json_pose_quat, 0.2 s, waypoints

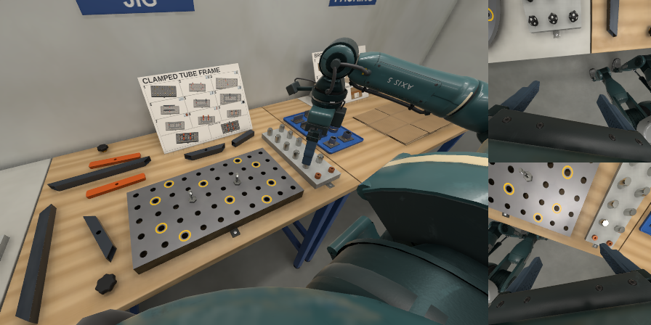R 320 -426 1053, 0 0 -100, 45 -89 0, 110. L 320 432 1053, 0 0 -100, -44 -90 0, 110. Base. Head -35 42. Camera 98 -48 1356, 61 -43 -67, -58 -82 0
{"right": {"position": [0.320, -0.426, 1.053], "rotation": [0.002, 0.973, 0.230, -0.003], "gripper": 0.110}, "left": {"position": [0.320, 0.432, 1.053], "rotation": [0.002, 0.975, -0.223, -0.001], "gripper": 0.110}, "base": [0.000, 0.000, 0.000], "head": [-0.616, 0.731]}

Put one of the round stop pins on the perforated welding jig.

{"left": {"position": [0.320, 0.431, 1.054], "rotation": [0.001, 0.975, -0.223, 0.000]}, "base": [0.038, -0.027, -0.074]}
